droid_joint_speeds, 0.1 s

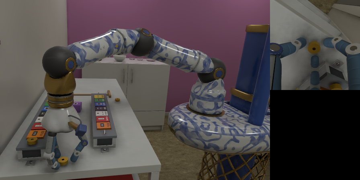R joints 2 69 59 56 125 -78 -136, 634 224 878, 1 0 -100, 100 1 1, 38, tips 0 -27 147, 23 13 147, -24 14 147. Torso joints 510. Base. Camera 601 730 1214, -28 -92 -28, -96 27 6

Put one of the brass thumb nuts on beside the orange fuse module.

[0.00, 0.00, 0.00, 0.01, 0.00, 0.00, 0.00, 0.76, 0.000, 0.043, 0.002, -0.031, -0.016, -0.001, 0.026, -0.012, -0.005, 0.000, 0.000, 0.000, 0.00]
